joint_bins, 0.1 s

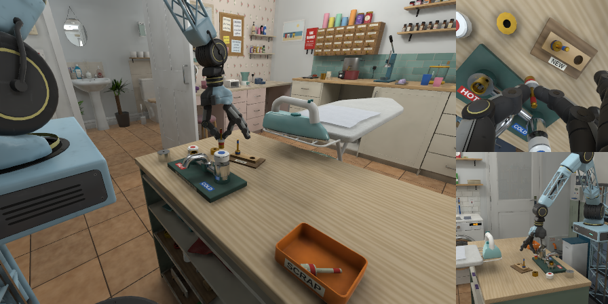R joints -40 30 -27 121 17 30 49, 599 142 130, 6 -7 -100, 67 -74 9, 3, tips 0 -14 176, 30 98 175, 0 12 178, -30 102 173. Torso joints 477. Camera 129 -455 386, 59 70 -40, 76 -65 -1

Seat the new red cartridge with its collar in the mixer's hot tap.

131 122 139 136 120 122 105 0 128 128 128 128 128 128 128 128 128 128 127 129 128
